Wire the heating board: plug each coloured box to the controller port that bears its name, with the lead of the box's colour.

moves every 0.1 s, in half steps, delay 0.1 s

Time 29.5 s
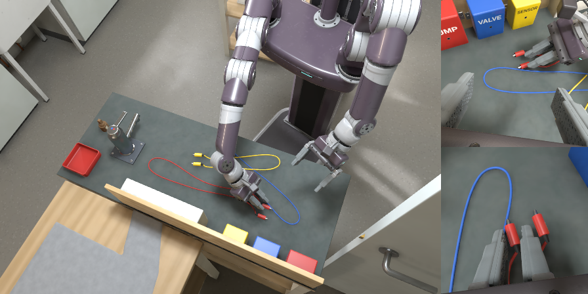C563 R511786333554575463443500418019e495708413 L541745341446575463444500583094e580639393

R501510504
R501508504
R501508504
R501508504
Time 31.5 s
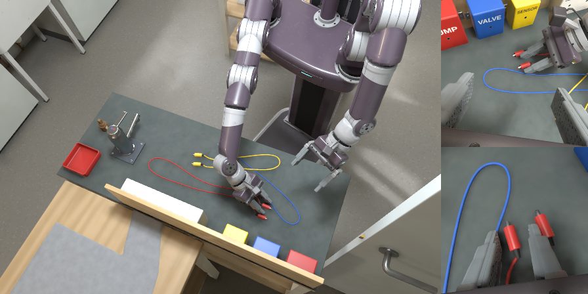C563 R513790332554576463444500417024e497715413 L541745341446575463444500583094e580639393

hold
R498496502
R498486502
R500474502
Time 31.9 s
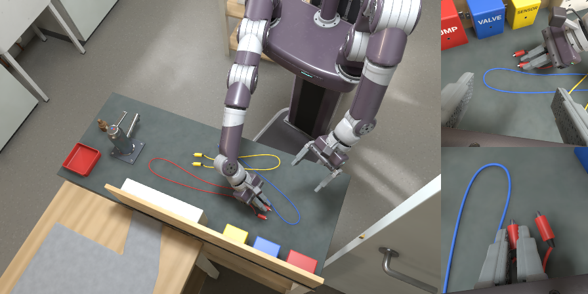C563 R513790332554576463443499418012e497715413 L541745341446575463444500583094e580639393

R501462504
R501460506
R499472506
R501488504
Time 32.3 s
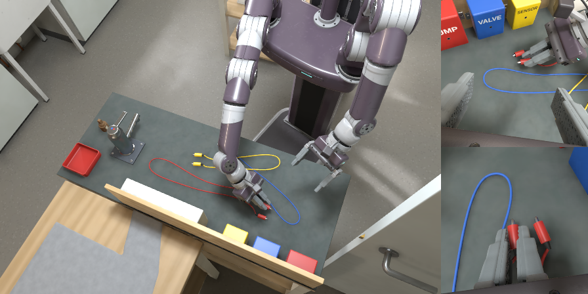C563 R513783331554575462443499418012e496705412 L541745341446575463444500583094e580639393

hold
hold
R491490506500508498500
R478482511500516498500
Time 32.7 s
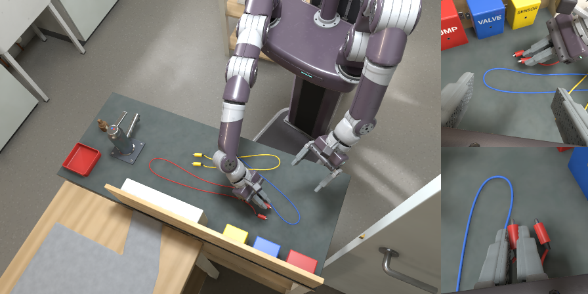C563 R513782331554576462443499418012e496704412 L541745341446575463444500583094e580639393

R455478518500524500500
R436480527500530502500
R421480532500534500500
R411484534502536500500
